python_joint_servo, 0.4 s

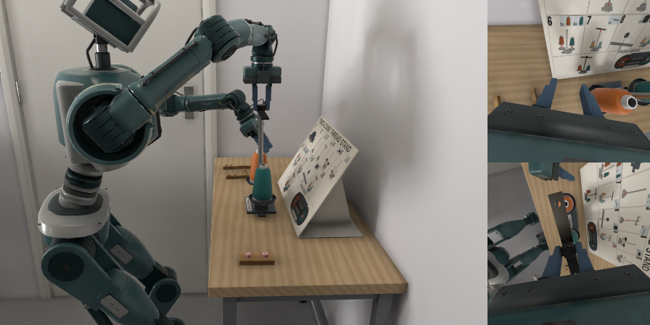R joints 128 -6 -116 61 136 -86 154, 477 63 340, 1 0 -100, 99 -14 1, 27. L joints 56 55 -56 106 -115 65 14, 549 223 154, 51 -29 -81, -50 -86 0, 44. Torso joints 354. Base. Camera 126 -1149 594, 22 92 -33, 97 -23 1
right.servo_j([2.230, -0.101, -2.023, 1.066, 2.381, -1.507, 2.691])
right.gripper.move(0.027)
left.servo_j([0.986, 0.965, -0.971, 1.849, -2.009, 1.137, 0.251])
left.gripper.move(0.044)
torso.move(0.354)
base.move(0.000, 0.000, 0.000)

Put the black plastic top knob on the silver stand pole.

right.servo_j([2.228, -0.098, -2.016, 1.067, 2.376, -1.508, 2.675])
right.gripper.move(0.037)
left.servo_j([0.985, 0.965, -0.971, 1.849, -2.009, 1.137, 0.252])
